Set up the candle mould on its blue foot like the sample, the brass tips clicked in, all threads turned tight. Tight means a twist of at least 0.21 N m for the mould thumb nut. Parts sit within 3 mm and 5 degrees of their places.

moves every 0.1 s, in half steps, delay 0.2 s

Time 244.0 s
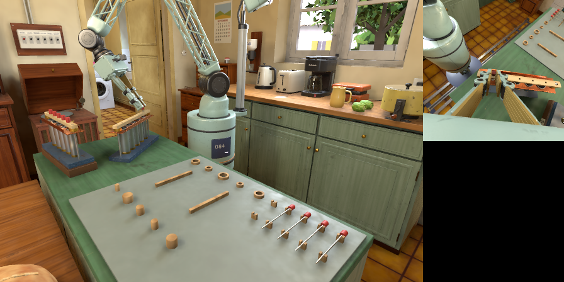C520 R416562534558581489480500402013e434401574

hold
hold
R500500500500500500510
hold
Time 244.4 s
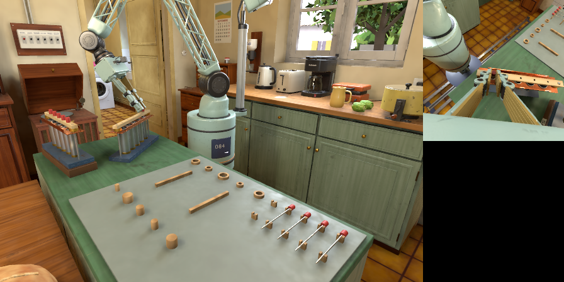C520 R416562534557581489480500402013e434401574

hold
hold
hold
hold
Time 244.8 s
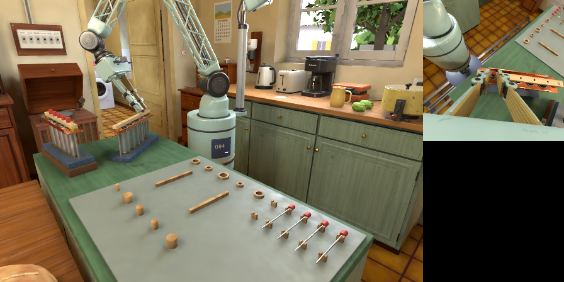C520 R416562534557581489480500402023e434401574

R500476500
R503448497502498501505
R520428482507494505500
R539430464514490508500
R552456452518488509500
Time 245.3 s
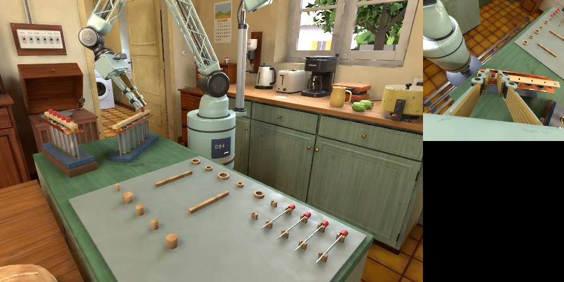C520 R416555533556582490481501402023e442397575

R554488447520488510500
R555508445520486508500
R555510445518486509500
R554510447516488509500
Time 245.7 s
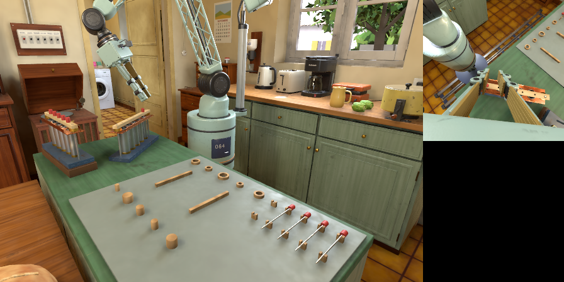C520 R428548522548587509490515402028e455394568

R556508449515488511500
R554510449515488511500
R556510448514488512500
R558512444514488514500
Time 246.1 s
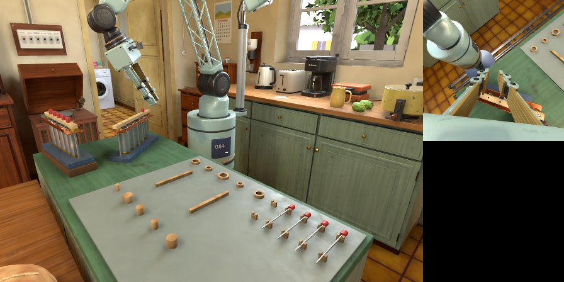C520 R438550512540589523497526404028e462395556

R560512445514488514500
R559512442511486515500
R559514440510486517500
R561514441510486517500
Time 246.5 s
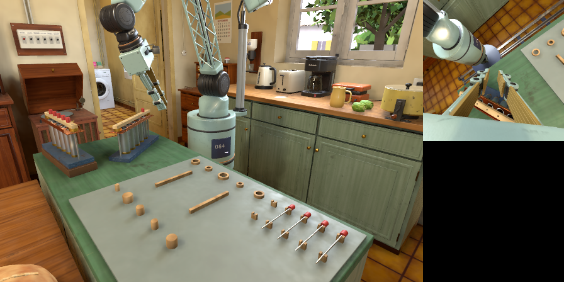C520 R450552500526589537503538408028e471398544

R560514438508486518500
R561514441505486519500
R564514440502486522500
R565518436501484524500
